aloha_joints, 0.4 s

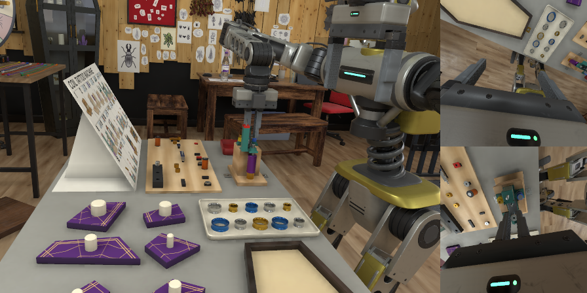R joints 109 45 -103 133 -80 81 4, 306 -137 132, -1 0 -100, -99 16 1, 14. L joints 131 60 -95 114 123 -110 59, 328 252 319, 0 0 -100, 0 -100 0, 110. Torso joints 400. Base. Camera 728 706 383, -35 -89 -30, -94 35 7
[2.294, 1.055, -1.652, 1.992, 2.138, -1.912, 1.023, 1.00, 1.894, 0.789, -1.802, 2.314, -1.394, 1.420, 0.077, 0.12, 0.400, 0.000, 0.000, 0.000]

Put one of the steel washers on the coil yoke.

[2.294, 1.055, -1.652, 1.992, 2.139, -1.912, 1.023, 1.00, 1.880, 0.793, -1.812, 2.321, -1.421, 1.405, 0.098, 0.00, 0.400, 0.000, 0.000, 0.000]
